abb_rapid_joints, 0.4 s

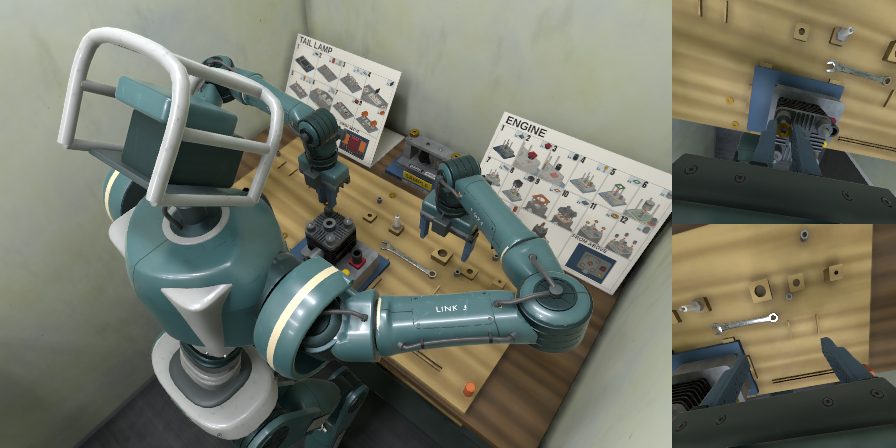R joints 107 55 -107 113 -82 84 56, 419 -232 187, 1 0 -100, 1 -100 0, 92. L joints 101 24 -90 117 -80 89 92, 341 39 216, 0 0 -100, -1 -100 0, 19. Torso joints 356. Base. Camera -129 -464 947, 45 46 -77, 66 -75 -7
T_ROB_R: MoveAbsJ [107.5,54.8,-106.7,113.4,-81.9,83.8,56.4], vmax, fine, tool0;
T_ROB_R: g_MoveTo 92.1;
T_ROB_L: MoveAbsJ [100.8,24.5,-90.5,117.4,-79.5,89.1,92.4], vmax, fine, tool0;
T_ROB_L: g_MoveTo 19.1;
Set_torso [356.0];
Set_base [0.0,0.0,0.0];

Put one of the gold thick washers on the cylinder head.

T_ROB_L: MoveAbsJ [99.1,24.4,-92.1,117.9,-82.0,87.6,92.7], vmax, fine, tool0;
T_ROB_L: g_MoveTo 16.4;
Set_base [-0.1,0.0,0.0];
